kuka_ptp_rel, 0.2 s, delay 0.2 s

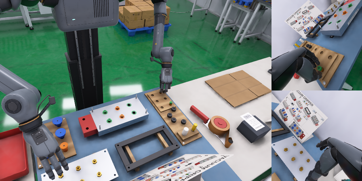R joints 35 78 -68 111 34 -32 55, 557 -285 193, 0 1 -100, 97 25 0, 96, tips 17 -13 122, 29 106 123, 6 107 125, -18 107 121. L joints -40 67 -25 110 6 -7 36, 285 372 51, 0 0 -100, -93 38 0, 22, tips 16 -28 124, 25 -66 125, 6 -66 124, -13 -40 66. Torso joints 859. Base. Camera 937 -230 821, -62 39 -68, 46 88 9

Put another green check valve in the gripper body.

L: PTP_REL {A1 0.32, A2 -0.06, A3 -0.23, A4 -0.23, A5 0.08, A6 0.01, A7 -0.03}
L: GRIP(9.7)
L: SET_thumb({thumb_x 0.0, thumb_y -1.2, thumb_z 0.0})
L: SET_index({index_x -0.2, index_y 2.2, index_z 0.1})
L: SET_middle({middle_x 0.0, middle_y 2.3, middle_z 0.1})
